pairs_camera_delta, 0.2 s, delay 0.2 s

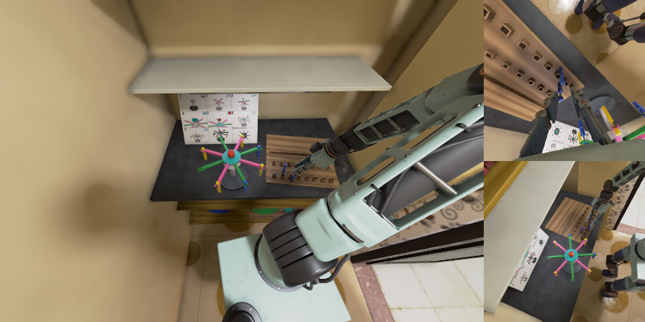R 259 30 749, -35 38 86, -53 67 -51, 30. Camera 753, 0 -60 -80

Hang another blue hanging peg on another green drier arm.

position x=+1 y=+12 z=+13 rotation rx=+0.0 ry=+0.9 rz=+0.5
